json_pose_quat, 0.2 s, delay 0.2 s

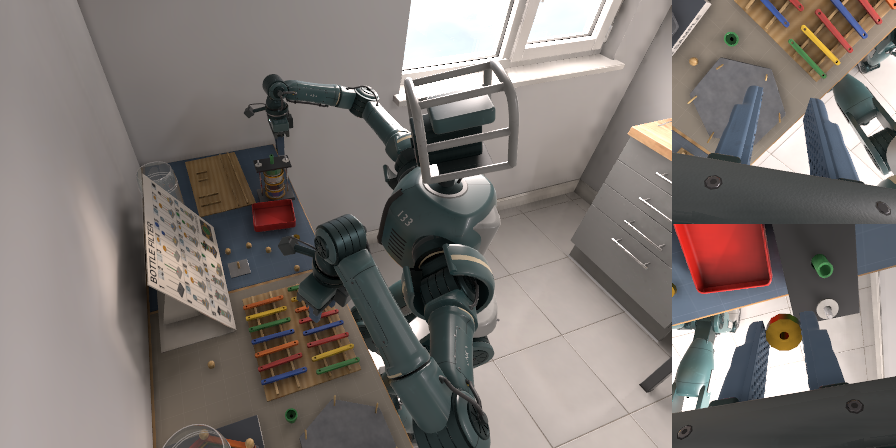R 447 -411 227, 1 0 -100, 29 -96 0, 25. L 303 287 340, 13 -11 -98, -65 -76 0, 32. Base. Camera 296 734 979, -2 -72 -69, -100 2 2
{"right": {"position": [0.447, -0.411, 0.227], "rotation": [0.001, -0.990, -0.144, -0.004], "gripper": 0.025}, "left": {"position": [0.303, 0.287, 0.340], "rotation": [0.031, 0.936, -0.342, 0.081], "gripper": 0.032}, "base": [0.000, 0.000, 0.000]}

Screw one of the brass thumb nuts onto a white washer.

{"right": {"position": [0.449, -0.415, 0.224], "rotation": [-0.001, -0.989, -0.147, -0.003], "gripper": 0.000}, "left": {"position": [0.303, 0.287, 0.341]}}
